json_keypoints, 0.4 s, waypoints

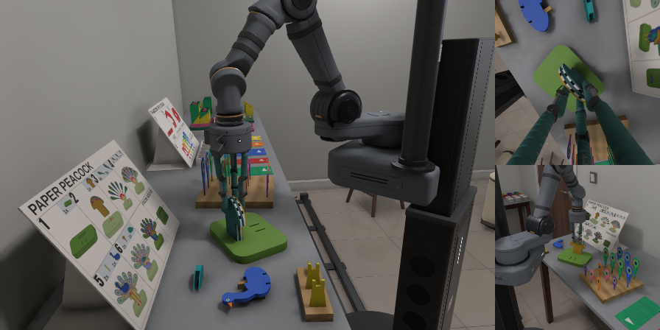R 291 388 116, 0 1 -100, 38 92 1, 31. Base. Camera -267 940 476, 64 -70 -32, -75 -66 -4
{"arm": {"points": [290.4, 387.0, 236.3, 281.0, 364.4, 116.1, 300.4, 411.7, 116.5]}, "base": [0.0, 0.0, 0.000]}

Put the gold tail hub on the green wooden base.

{"arm": {"points": [297.8, 382.4, 237.0, 283.3, 366.0, 116.9, 313.3, 400.2, 117.2]}, "base": [0.1, -0.1, 0.000]}
